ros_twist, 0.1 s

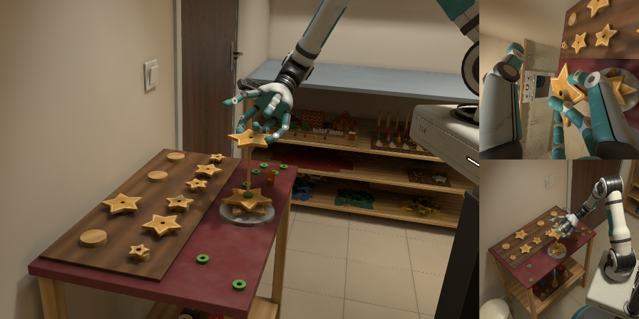R 495 -219 216, 56 67 -49, -71 8 -70, 79, tips 0 -93 146, 36 -13 149, -6 -8 130, -24 31 149, -86 -28 147. Base. Camera 684 790 566, -14 -91 -38, -99 14 4

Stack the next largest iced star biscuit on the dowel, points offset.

twist: {linear: {x: -0.003, y: -0.003, z: -0.044}, angular: {x: 0.00, y: 0.00, z: 0.00}}
gripper: {position: 0.064}
thumb: {thumb_x: 0.000, thumb_y: 0.000, thumb_z: 0.000}
index: {index_x: 0.000, index_y: 0.000, index_z: 0.000}
middle: {middle_x: 0.000, middle_y: 0.000, middle_z: 0.000}
ring: {ring_x: 0.000, ring_y: 0.000, ring_z: 0.000}
little: {little_x: 0.000, little_y: 0.000, little_z: 0.000}
cmd_vel: {linear: {x: 0.000, y: 0.000}, angular: {z: 0.00}}
